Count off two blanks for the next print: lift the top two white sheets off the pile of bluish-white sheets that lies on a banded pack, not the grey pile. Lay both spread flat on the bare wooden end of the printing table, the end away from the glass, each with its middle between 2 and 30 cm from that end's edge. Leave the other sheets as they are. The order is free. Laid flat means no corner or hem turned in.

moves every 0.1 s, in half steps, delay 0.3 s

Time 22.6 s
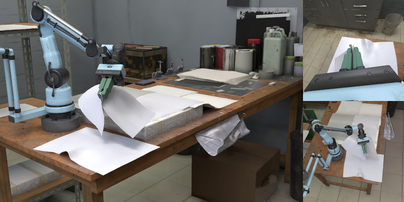C515 R455586570475561425405501532007

R447582457505524497500
R452588462509520494500
R457588465516512490500
R462588468522506487500
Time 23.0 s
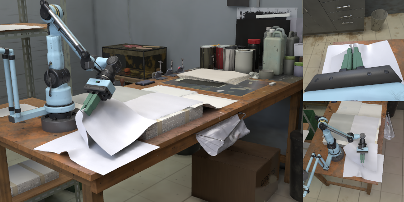C515 R441598559459563434415500553007

R466584469525502482500
R471580470526500480500
R476568475521500485500
R483552481512500491500
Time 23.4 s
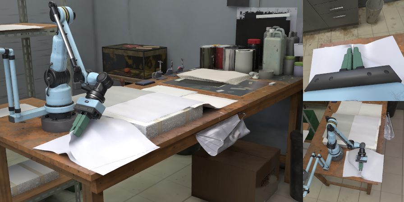C515 R434613553458571443420500559007

R492528492
hold
hold
R500502500
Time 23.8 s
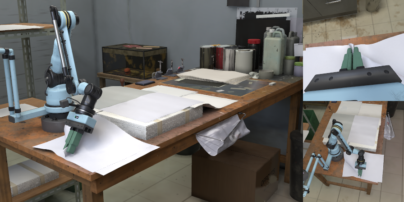C515 R429628548466582454420500560007

hold
R502498500
R511478502493496506500
R524456505486492509500
R534434507478488513500
R538424506475488516500
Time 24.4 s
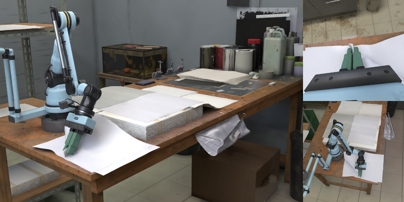C515 R429627547466582454420500560007

R540420505473488516500
R540420505473488516500
R534430507476488514500
R528444506482490510500
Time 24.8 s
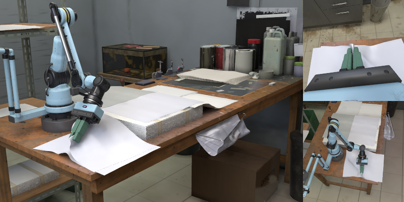C515 R435615549463571440415500553007

R517466502489494507500
hold
hold
hold
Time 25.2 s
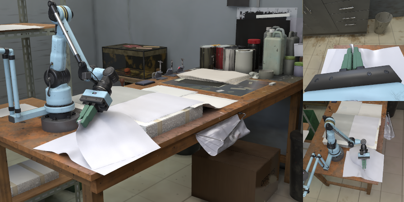C515 R442602550462558428412500547007

hold
hold
hold
hold
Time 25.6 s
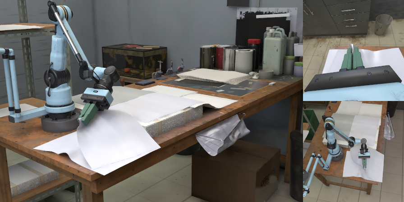C515 R442602550462557428412500547007

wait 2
R497498497497502515500
R496496493496506530500
R498496490497508540500
R500496490495508540500
R501496487493506541500
R504494483492508537500
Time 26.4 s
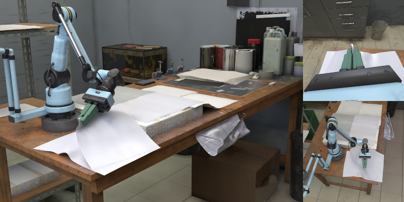C515 R441601549453551428413490549007

R512494471488508529500
R522498460484508518500
R529500455481504496500
R531504456481500478500
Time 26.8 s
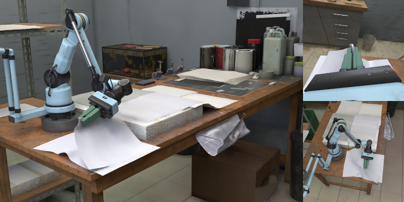C515 R442600546439534428421471554007

R532512468484496467500
R527526484492496463500
R516542515502498465500
R503554542514498470500
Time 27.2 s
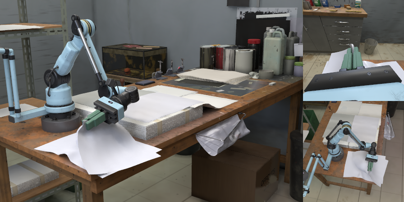C515 R447600537438527426421481559007

R497560560519496477500
R492560563522496479500
R481558553526498478500
R466554539530498477500
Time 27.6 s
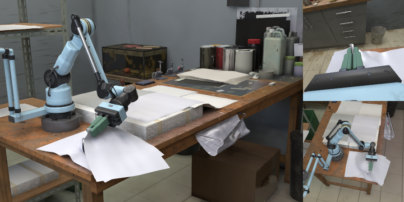C515 R450609541447542426418497557007

R448542514532498476500
R434530497534500476500
R427522486534500478500
R431522483532498478500
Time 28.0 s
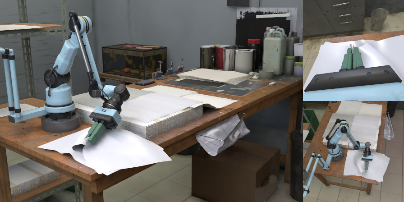C515 R445620551456561434417500555007

R447526485523498484500
R465528491514500491500
R485520497
R494510499
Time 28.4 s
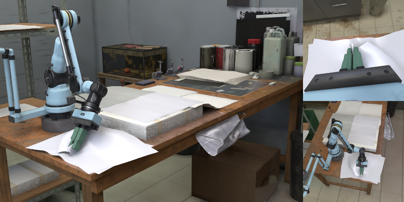C515 R432625548467580450416500555007

hold
hold
hold
R510490500494500512500
R525470501486500522500
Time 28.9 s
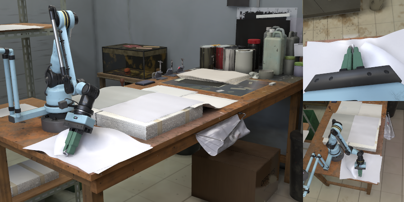C515 R429627547470583453416501555007

R537454502480500529500
R542448503477500532500
R544446502477498532500
R544444502477498532500
R544446502477500532500
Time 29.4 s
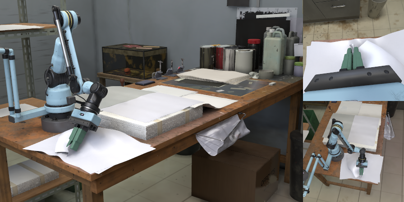C515 R433623548461575447417495555007

R541454501474500529500
R534486498473502516500
R526524496474506502500
R517556492483512489500
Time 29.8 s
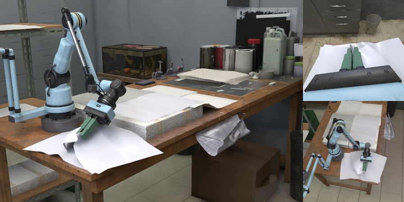C515 R441612548447556436418486556007

R514568489496518480500
R515562486510524479500
R521546485518526481500
R524530486523526484500
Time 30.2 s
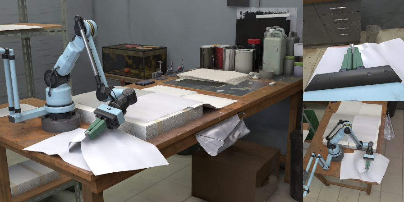C515 R447614548442542431421491561007

R522520489524522486500
R515512493515514493500
hold
R502500500502500500500
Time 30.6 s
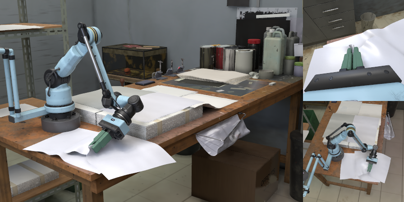C515 R451624545437556445432494573007

R500500500
hold
hold
R487494505500486500500
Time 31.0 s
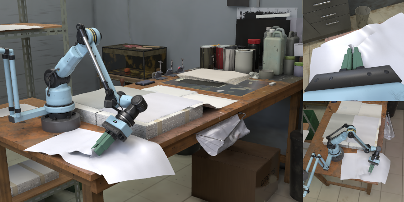C515 R453625544436561453436491576007

R474486512500472502500
R467482516500464502500
R472484512502466502500
R481490506502478502500
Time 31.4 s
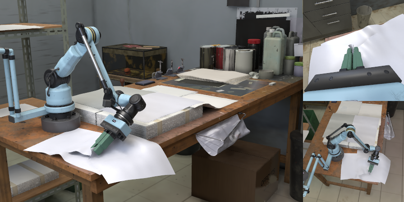C515 R451625544439561450432491573007

hold
hold
hold
hold
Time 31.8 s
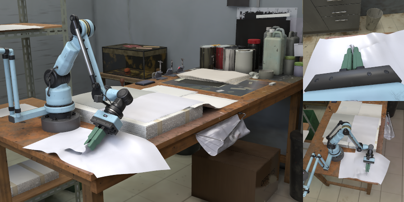C515 R446622546449561440419490558007

hold
R494504501510498491500
R486510503521496483500
R476512503525496476500
R471512507523496474500
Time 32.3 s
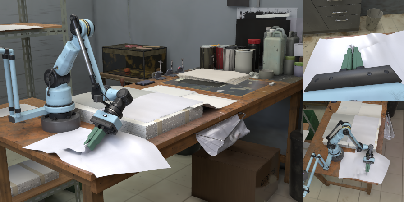C515 R446622546449562440419489558007

R468508511515500474500
R469506515505502478500
R478504511501502485500
hold
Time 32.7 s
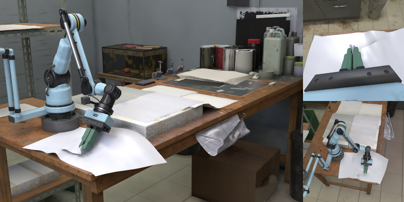C515 R441624547461577450417494555007

hold
hold
hold
R475502499500502500500
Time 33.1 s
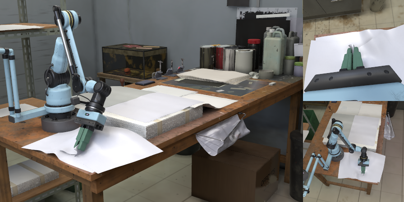C515 R438625549468581451417500556007

R453506500502506500500
R450514497502508500500
R466518493502508498500
R482514494
R494508499
